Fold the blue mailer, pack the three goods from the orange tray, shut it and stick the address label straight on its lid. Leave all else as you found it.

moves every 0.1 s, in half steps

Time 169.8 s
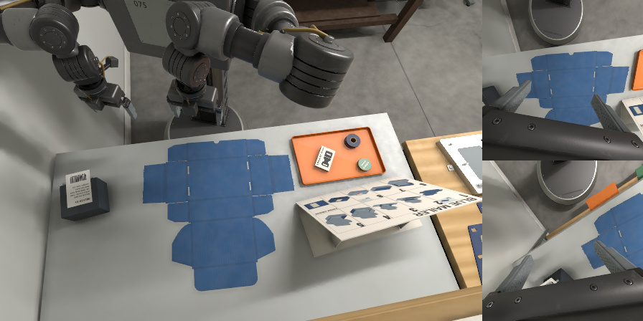C569 R410675352500600500598500481110e350598350 L477658340500600500598500481110e535584323

hold
Re501484506
Re504452518
Re509430527
Re514424531
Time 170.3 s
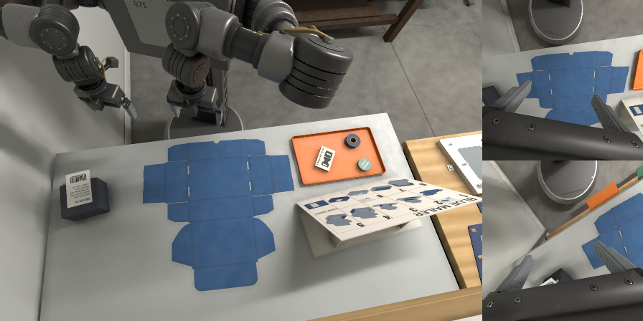C569 R410675352500600500598500481110e351591353 L477658340500600500598500481110e535584323

Re518424532
Re525426532
Re531428532
Re535432533
Re532446527
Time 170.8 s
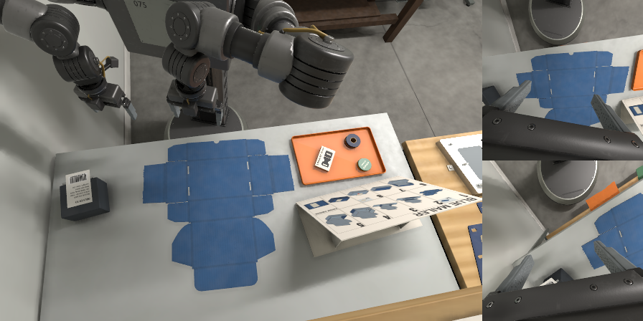C569 R410675352500600500598500481110e358572360 L477658340500600500598500482110e535584323

hold
hold
hold
R496498499500528500492
R494498498500556500484
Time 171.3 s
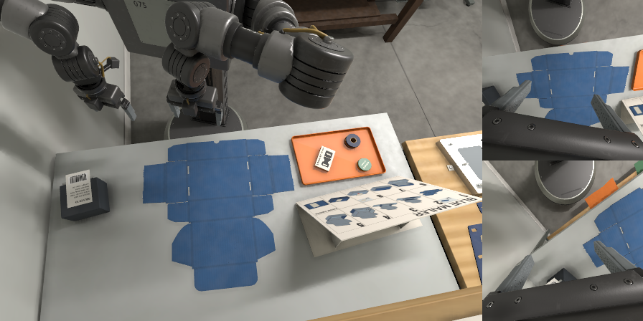C569 R409675352500600500595500470110e360569362 L477658340500600500598500481110e535584323

R492496497500570500500e495496506
R492496497500572500477e497494508
R491496495500572500500e495494506
R492498497500572500492e494498505
R492498497500572500500e494498505
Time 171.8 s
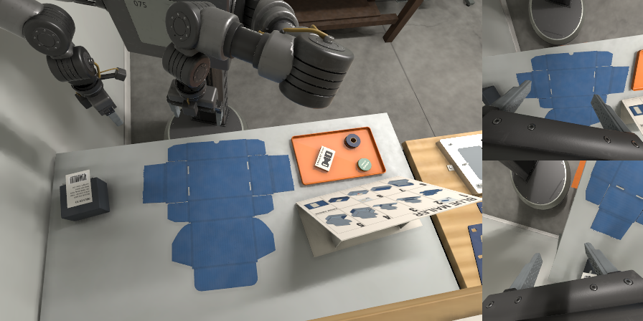C569 R407674351500600500560500420078e358568364 L477658340500600500598500481110e535584323

R492498497500570500492e494498505
R494496495500572500500e494498505
R492496497500572500493e494498505
R492496497500572500500e494498505
R492496497500570500492e494496505
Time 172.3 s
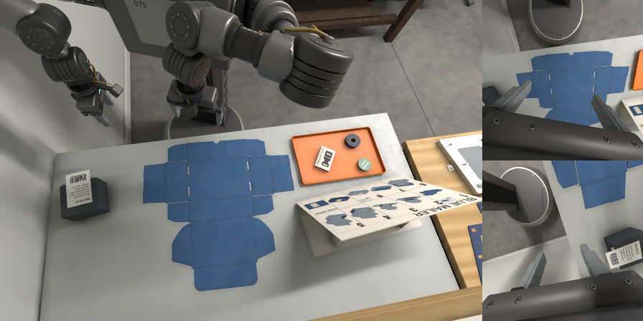C569 R405673350500600500501500400056e357568365 L477658340500600500598500482110e535584323

R492498497500570500500e495498506
R494498495498572499492e494498505
R494496495494572498500e489498507
R492496494491570495492e487496510
R492496494489570494500e489496511
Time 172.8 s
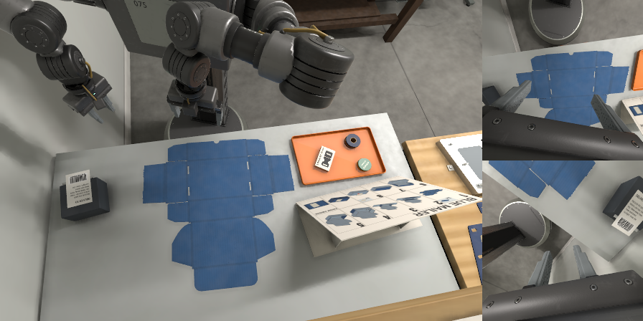C569 R403673348502600495438497421039e354567367 L477658340500600500598500482110e535584323

R492496494489570494492e494494511
R492496494488570496500e500492510
R492496494488570496492e504490508
R493496492488572496500e508490506
R491496493489572494492e514488505
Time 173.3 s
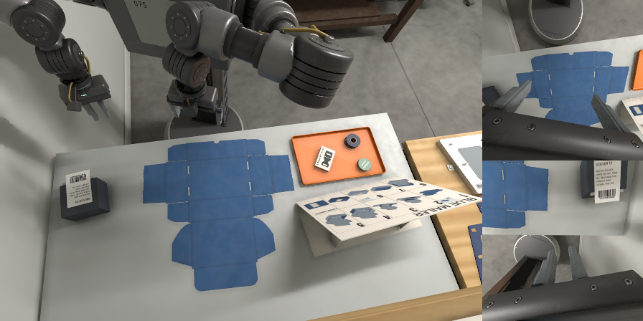C569 R401672346499599484404495472015e355565369 L477658340500600500598500481110e535584323

R491498493489570494500e516486505
R491496493489570494494e522484504
R491496495488570496500
R491496495488570496492
R491496495488570496500
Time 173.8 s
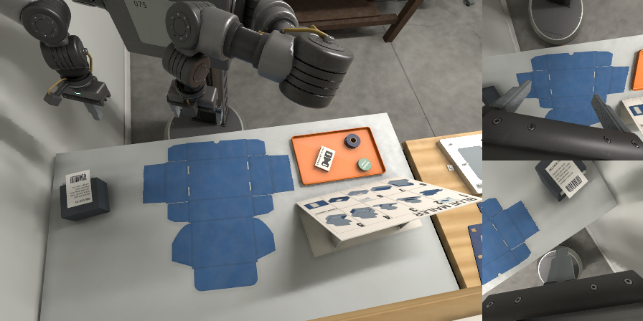C569 R399671345493597477403499526000e360561370 L477658340500600500598500482110e535584323

R489496494489568494500
R492498497492544497500
hold
R500500500500504500500
hold
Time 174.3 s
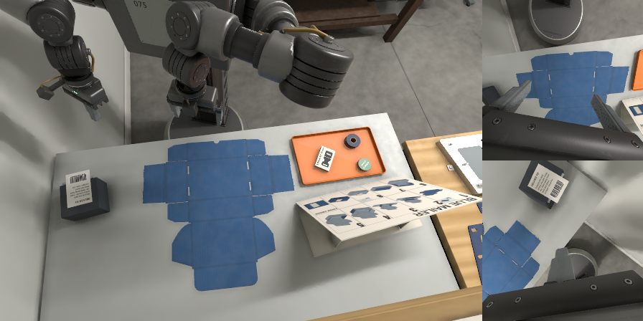C569 R398671344489596476414502550000e363560370 L477658340500600500598500481110e535584323

R500500500500500500500
R500496500e505492504 L500496500
R499486502e505480504 L500486500e500486500
R502470501e503468502 L500470500e500470500
R502456501e500458503 L502456501e502458501
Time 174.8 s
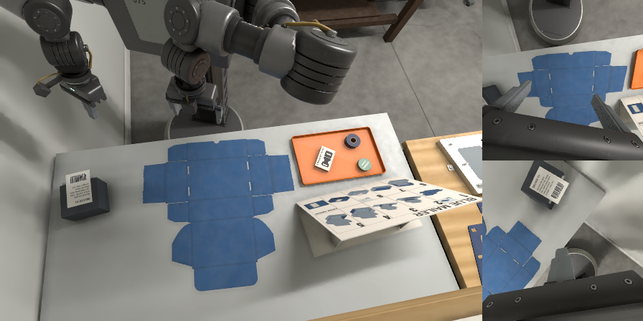C569 R398667344489596476413502550000e364556370 L477654340500600500598500481110e535582323

R500444500e495450509 L500444503e502450504
R499448502e497452508 L499448502e500450503
R499454502e499456502 L500454500e500454500
R500456500e501456498 L500456500e500456500
R501456498e501454498 L501456498e500456500
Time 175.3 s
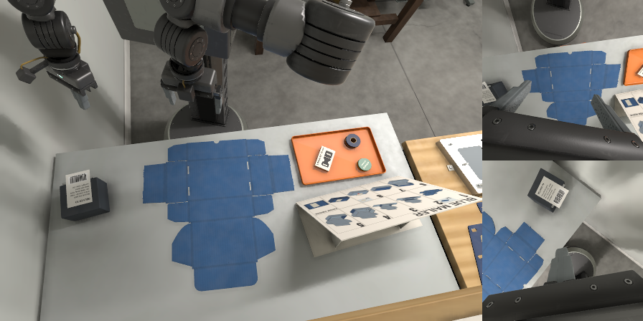C569 R398654344489596476414502550000e363545372 L477641340500600500598500482110e536570323

R501454498e500456500 L500456500e500456500
R500456500e500456500 L500456500e500456500
R499456502e500456500 L499454502e500456500
R499458502e501458498 L499458502e498458499
R500464500e503462492 L500464500e498462496
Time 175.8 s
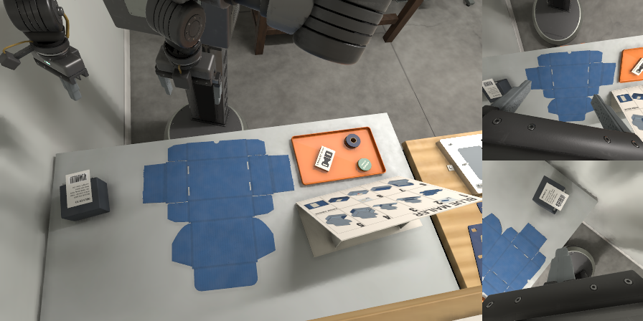C569 R398643344489596476414502550000e363533372 L477630340500600500598500481110e536558323

R500476500e504472488 L500476500e498472496
hold
R500498500
L500500500
hold
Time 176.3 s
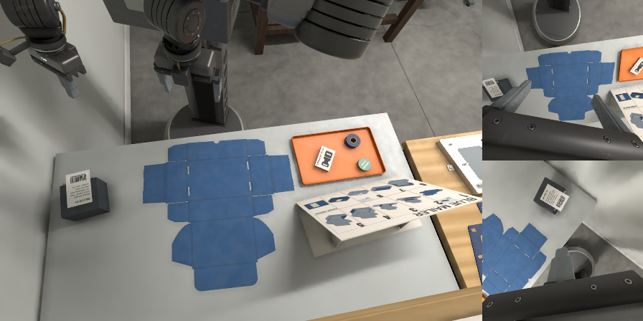C569 R398641344489596476414502550000e364530370 L477628340500600500598500481110e535555323

hold
hold
B500500491
B500500476
R497500500 B500500461
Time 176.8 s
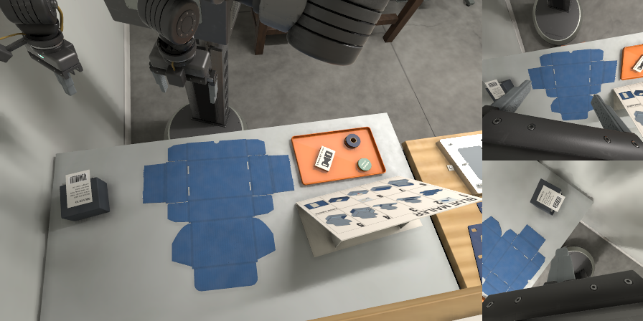C569 R395641347487596476416502554000e362530373 L473628339500600500597500477110e532555320

B500500458
B500500468
B498500486
B489500498
B475500502
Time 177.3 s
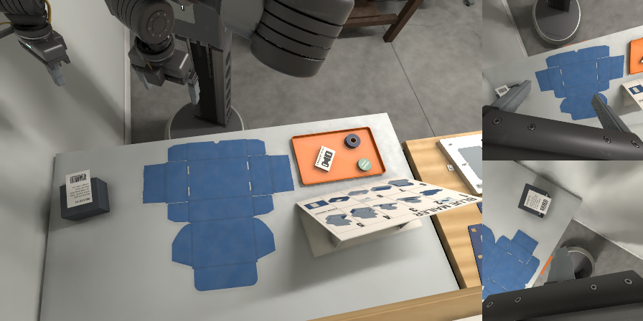C569 R388642354486597478420502560000e357530384 L465629340500600501595500470110e521555316

B461500501
B452500501
B450500500
B456500500
B469500500
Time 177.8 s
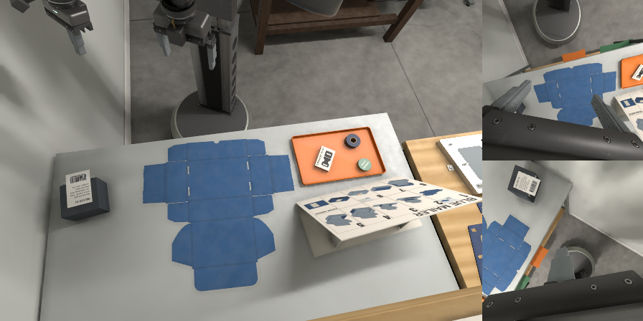C569 R396640380486596477420503560000e364530406 L473628366500600499595500470110e529555339

B486500501
B497500508
B501500523
R500502497 L500502497 B501500540
R506496505 B500500553
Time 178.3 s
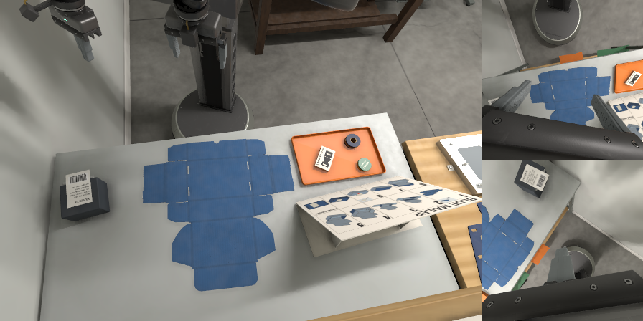C569 R403642374488596476415503553000e369530403 L481629366500600500598500478110e537555346

B500500562
R507496501 L508498503 B500500566
B500500564
B500500557
B500500544
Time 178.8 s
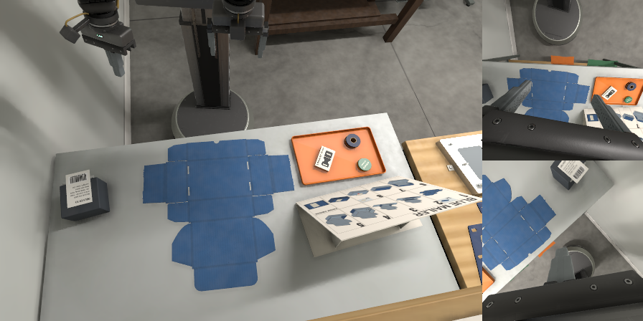C569 R426641361493596474405502533000e386530382 L504628372500600500600500501110e563555365

R496500505 B500500528
L498498503
R496500502 L496500499
hold
hold
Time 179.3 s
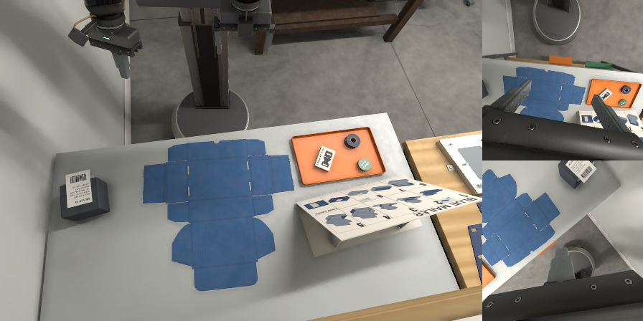C569 R428641361494596474405502530000e390530378 L506628374500600500600500504110e567555370

hold
hold
hold
hold
hold
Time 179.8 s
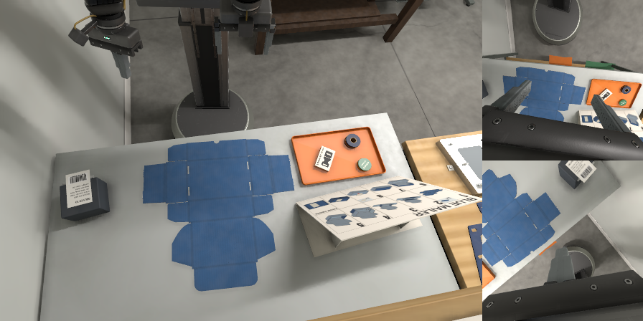C569 R429641361494596474405502530000e389530378 L506628374500600500600500504110e567555370

R506522492 L502526491500472500492e502494504
R515544484 L508550483500444500484e504490508
R519558479500498500500 L513564477500428500500e501486508
R520560478 L512564474500426500490e499488504
R517560478500498500500 L511564476499426502500e499508494
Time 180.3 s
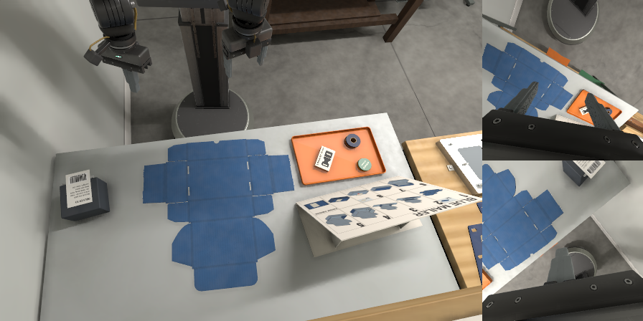C569 R432653356494596474404502529000e395538370 L508641369501600500586499552086e567553371

R516558479500498500500e521560453 L509564479499428502492e501532483
R518556481e511568453 L509564479500428500500
R520558480e505578451 L510564477500426500493
R519558479500498500500e508574458 L511564476500426500500
R517558478 L513566477499426502492
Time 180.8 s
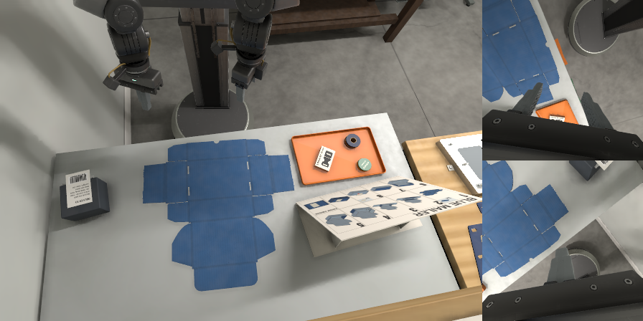C569 R437667351495597474404502527000e399555358 L511658363500600501538499592064e567563366

R518556481 L512564479497428500500
R518556481498498499500e512562474 L512564479498428499492
R518556481e511564476 L512564479500428500500
R516558479e512566479 L510564477499426502492
R519558479500498500500e506574479 L508564476495428504500
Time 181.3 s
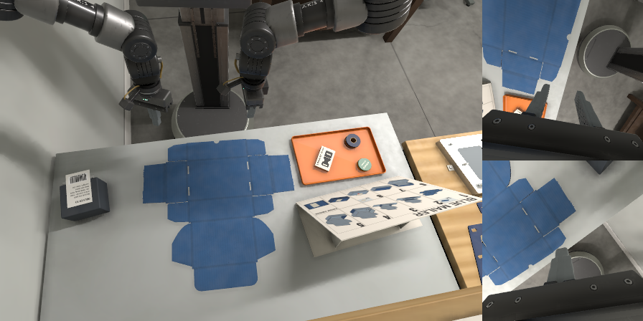C569 R441682346495596474404502526000e402570352 L514674358500600500476500597047e568577362

R519558479e499574482 L510564475491428505492
R518558481 L510564475488428506500
R516556479 L510562477488428506492
R518556481498498499500 L510562475488428506500
R519556479e501568493 L510562475488428506492
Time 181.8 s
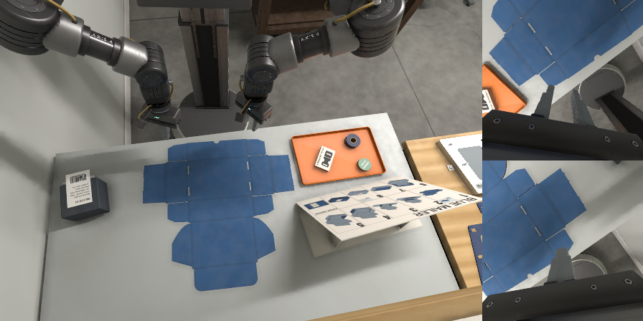C569 R446696341496596474403502525000e405587348 L516690351498599490423505564024e571592361

R519558479500498500500e502574494 L510562475489430507500
R516558479500498500500 L511564476488428509493
R518558481 L512564474488428506500e497550498
R518556481 L514562475488428506493
R518552481498498499500e510552503 L511560476488430506500
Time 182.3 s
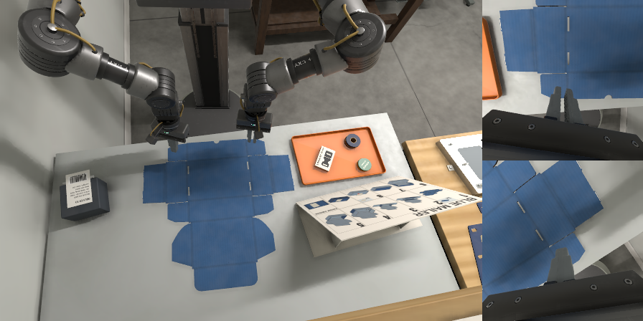C569 R450711336496596474403502524000e407602348 L519706345502598480400503506008e570605360

R515548484e504558505 L513564477488428506492
R514540485e504548505 L513564477488428506500
R509534489500500500500e506536505 L512560479488432506500
R506518492 L507538488492456504500
R503506500
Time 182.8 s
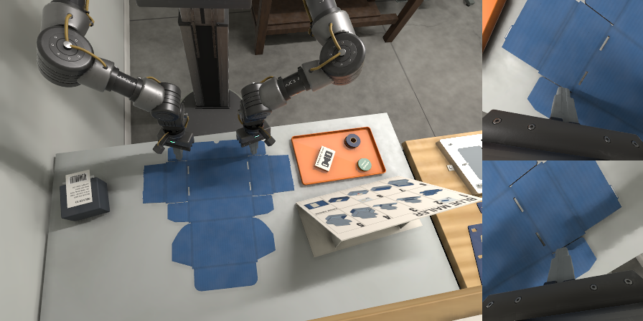C569 R453719333496596474403502523000e408612349 L522719340510596475410498457000e566619361

hold
L500498500500500500500
hold
hold
hold
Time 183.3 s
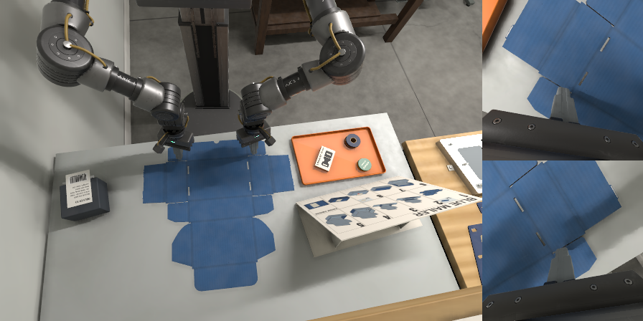C569 R453719333496596474403502523000e408612349 L522719340510596475410498457000e567619361

R501510498 L502510501
R503520500 L500520503
R502526501500498500500 L502526504
R502526501 L500524503
L502516501
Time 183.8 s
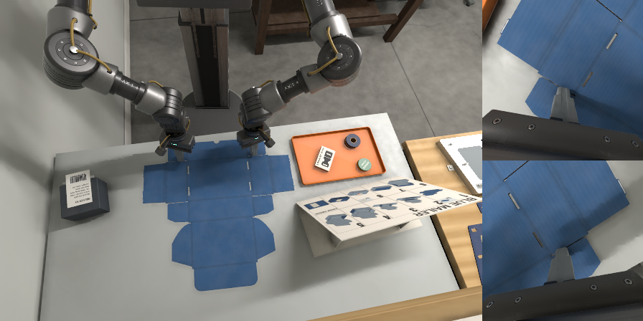C569 R453724333496596474403502522000e409616350 L522724341510596475410498457000e566622362

R500506500 L500506500
hold
hold
R488506506500504500500 L487506497500502500500
R473508512500508500500 L474506498500506500500
R457508520502510501500 L458508495500510500500
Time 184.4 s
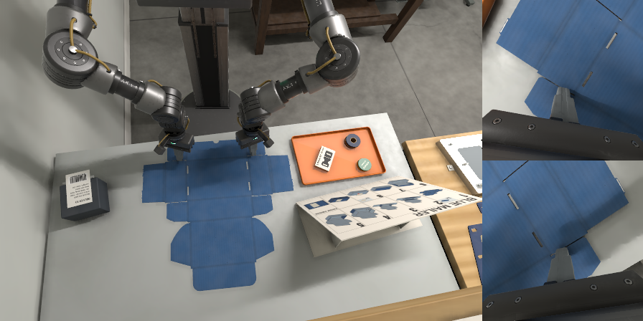C569 R452724334496596473403503525000e408616350 L521724341510596475409498458000e565622361

R449508524502510501500 L451508492502512501500
R450508522502510501500 L451508492500512503500
R458508518502510501500 L458508492500510503500
R474508510 L474508498
L487508497
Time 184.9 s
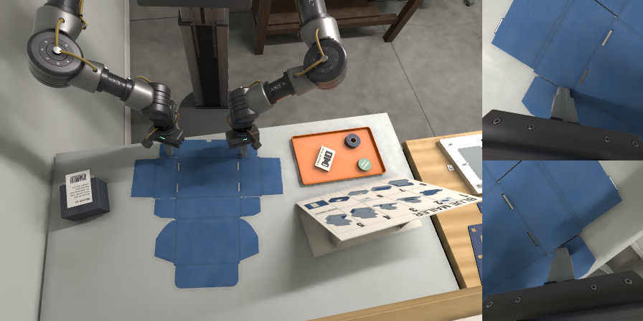C569 R442724338494596473405503532000e400617350 L512724339508596474406498466000e558623359

hold
hold
R467492500502500504500 L529492502501498498500
R438480498501498508500 L564478506501498496500e548470507
R421480494500496510500e439486503 L594478510499496492500
